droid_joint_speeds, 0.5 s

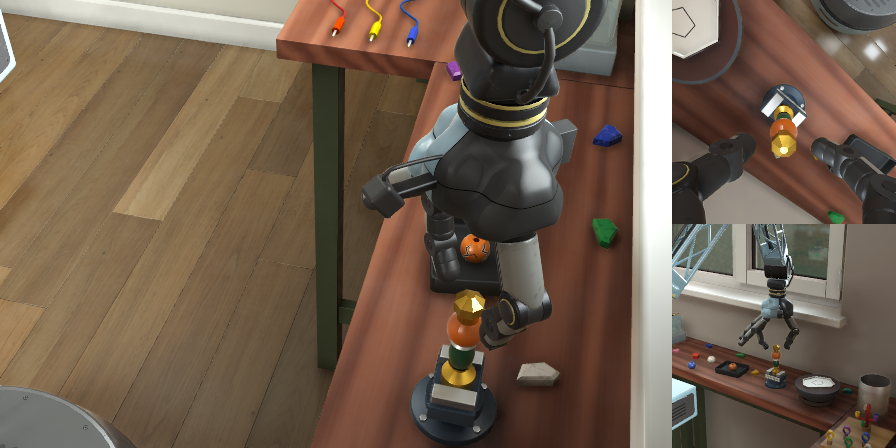R joints 23 35 31 106 -24 46 -106, 700 0 164, -1 0 -100, -59 81 0, 53, tips 0 -39 176, 30 125 157, 0 37 178, -30 124 157. Torso joints 528. Camera 695 -502 688, -16 72 -68, 98 22 0

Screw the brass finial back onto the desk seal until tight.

[0.27, -0.36, 0.24, 0.35, -0.09, -0.34, 0.12, 0.61, 0.000, 0.000, 0.000, 0.000, 0.000, 0.000, 0.000, 0.000, 0.000, 0.000, 0.000, 0.000, 0.000]
